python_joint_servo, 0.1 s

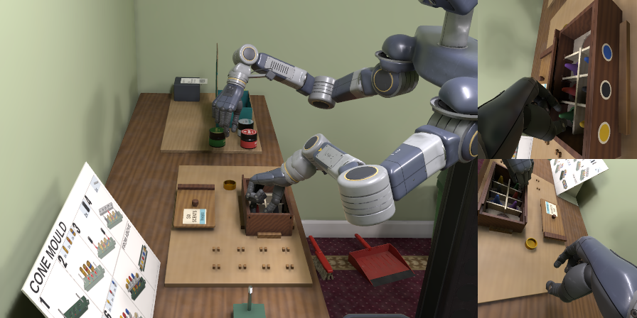R joints 54 68 -57 74 87 -89 -48, 541 -289 147, 0 0 -100, 50 87 0, 15, tips 15 25 125, 15 68 126, 6 44 74, -10 40 66, -22 39 59. L joints 34 79 -106 113 29 -63 41, 476 57 60, 32 26 -91, -68 73 -3, 7, tips 15 -32 124, 15 -62 126, 6 -45 71, -10 -40 65, -21 -39 59. Torso joints 510. Base. Camera 602 1225 755, -5 -91 -42, -100 4 4
right.servo_j([0.949, 1.187, -0.989, 1.297, 1.510, -1.551, -0.838])
right.gripper.move(0.015)
right.move_thumb(0.015, 0.025, 0.125)
right.move_index(0.015, 0.068, 0.126)
right.move_middle(0.006, 0.044, 0.074)
right.move_ring(-0.010, 0.040, 0.066)
right.move_little(-0.022, 0.039, 0.059)
left.servo_j([0.594, 1.383, -1.851, 1.965, 0.506, -1.104, 0.719])
left.gripper.move(0.007)
left.move_thumb(0.015, -0.032, 0.124)
left.move_index(0.015, -0.062, 0.126)
left.move_middle(0.006, -0.045, 0.071)
left.move_ring(-0.010, -0.040, 0.065)
left.move_little(-0.021, -0.039, 0.059)
torso.move(0.510)
base.move(0.000, 0.000, 0.000)

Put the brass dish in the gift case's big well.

right.gripper.move(0.016)
right.move_little(-0.021, 0.039, 0.060)
left.servo_j([0.581, 1.420, -1.788, 1.979, 0.584, -1.145, 0.709])
left.move_middle(0.006, -0.045, 0.073)
left.move_ring(-0.010, -0.041, 0.065)
